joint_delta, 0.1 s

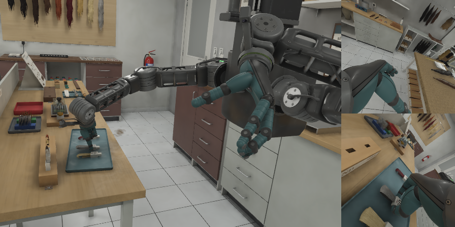R joints 82 30 -99 66 68 -110 124, 584 -305 27, -25 0 -97, -4 -100 1, 12, tips 15 26 124, 15 64 125, 7 44 68, -10 41 59. L joints 17 100 11 131 -113 101 -16, 453 456 380, 81 1 -59, 25 -91 33, 96, tips 15 12 123, 21 -106 124, 4 -106 125, -13 -107 122. Torso joints 538. Base. Camera 692 826 512, -36 -89 -28, -93 36 8

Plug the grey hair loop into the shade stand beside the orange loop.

R517549512603461524579488t502516496i503484495m500500497r500501497 B500500500
